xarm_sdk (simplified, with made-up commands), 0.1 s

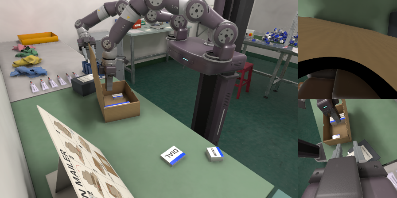R 582 -225 199, -4 77 -64, 100 0 -7, 36. L 533 -17 108, 10 0 -99, 0 -100 0, 16. Base. Camera 678 839 545, -34 -79 -51, -92 38 2
right.set_servo_cartesian([581.8, -225.4, 198.9, -174.0, -49.9, 85.5])
right.set_gripper_position(325)
left.set_servo_cartesian([533.3, -16.5, 108.2, -179.8, -5.8, 0.1])
left.set_gripper_position(140)
base.move(0.0, 0.0, 0.0)

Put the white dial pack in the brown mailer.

right.set_servo_cartesian([581.7, -225.2, 199.0, -174.0, -49.8, 85.5])
left.set_servo_cartesian([528.7, -1.0, 116.1, -180.3, -5.8, 0.8])
left.set_gripper_position(422)
base.move(0.1, -0.2, 0.0)
